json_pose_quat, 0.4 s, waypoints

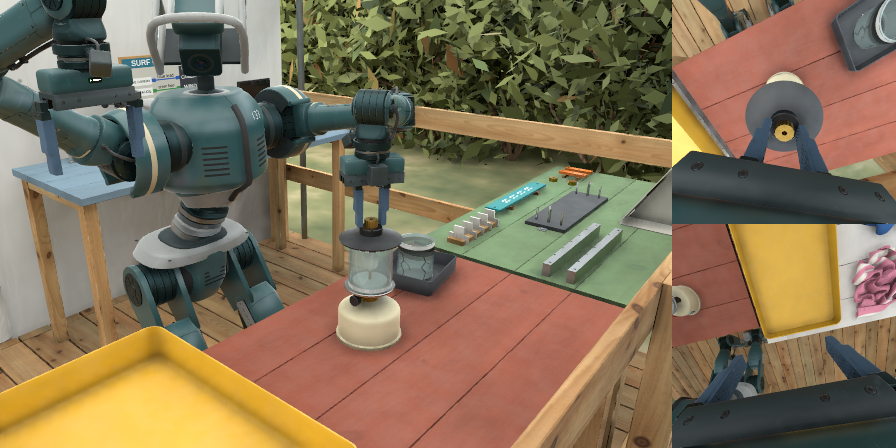R 349 -425 429, 0 0 -100, 0 -100 0, 110. L 491 12 248, 0 -1 -100, 57 82 0, 34. Base. Camera 1115 -795 632, -62 70 -36, 75 66 0
{"right": {"position": [0.349, -0.425, 0.429], "rotation": [0.001, -1.000, 0.000, 0.000], "gripper": 0.110}, "left": {"position": [0.491, 0.012, 0.248], "rotation": [0.003, 0.299, 0.954, -0.002], "gripper": 0.034}, "base": [0.000, 0.000, 0.000]}

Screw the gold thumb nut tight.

{"left": {"position": [0.492, 0.012, 0.247], "rotation": [0.000, -0.104, 0.995, -0.003]}}
